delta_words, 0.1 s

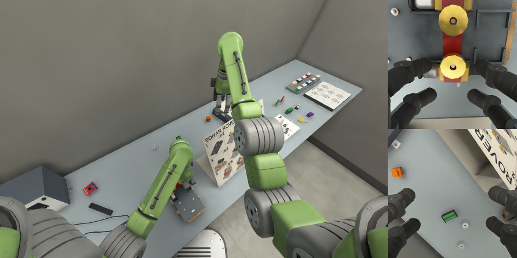R 120 475 514, 0 100 0, 1 0 -100, 74, tips 18 -45 146, 18 45 147, -18 45 147, -18 -45 147. L -46 714 257, -1 100 -1, -56 0 83, 42, tips 18 30 147, 18 -28 147, -18 -25 147, -18 25 147. Base. Head 0 52. Camera 1594, 0 79 62, 100 0 0

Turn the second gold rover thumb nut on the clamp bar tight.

R away 1 open 1t500500500i500500500m500500500r500500500 L away 1 tipright 1 close 2t500498500i500502500m500499500r500501500 B500500500
